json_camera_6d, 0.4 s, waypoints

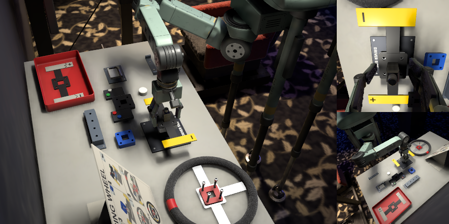R -9 15 1258, -4 70 71, -95 21 -25, 74. Base. Camera 1844, 4 -70 -71
{"arm": {"position": [-0.009, 0.015, 1.258], "rotation": [0.325, 0.682, -0.655, -0.945, 0.209, -0.252], "gripper": 0.074}, "base": [0.000, 0.000, 0.000]}

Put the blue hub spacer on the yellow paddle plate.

{"arm": {"position": [-0.008, 0.001, 1.244], "rotation": [0.330, 0.683, -0.652, -0.943, 0.212, -0.256], "gripper": 0.077}, "base": [-0.001, 0.000, 0.000]}
